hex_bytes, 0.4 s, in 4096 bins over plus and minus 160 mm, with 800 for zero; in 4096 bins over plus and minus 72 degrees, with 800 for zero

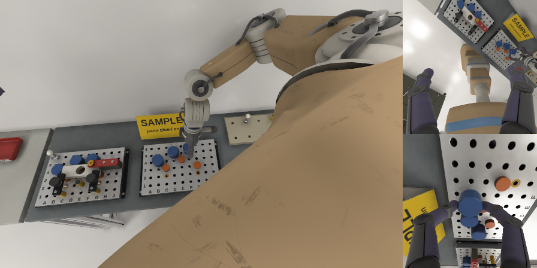R -49 654 314, -15 99 -2, 11 0 -99, 39, tips 0 -27 146, 0 28 146. L -343 196 129, 0 100 0, 66 0 75, 126, tips 0 75 146, 0 -74 147. Base. Head -49 60. Camera 723, 0 87 50, 100 0 0

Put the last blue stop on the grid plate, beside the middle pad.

81080A876800800800CF9800800800800800800800800800800800800000800800800800800800800800800800800
